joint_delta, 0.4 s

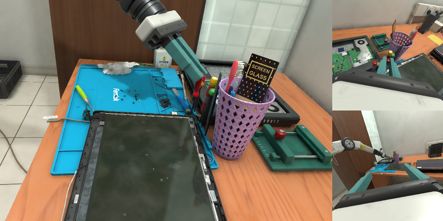R joints 18 40 1 123 87 77 14, 562 -24 256, 30 95 -7, 95 -30 1, 110. L joints 42 69 -7 43 67 32 -87, 802 687 124, 80 11 -58, 14 -99 0, 11. Camera 1041 243 343, -48 69 -54, 77 62 12

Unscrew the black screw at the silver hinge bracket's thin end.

L542503617499369462535489
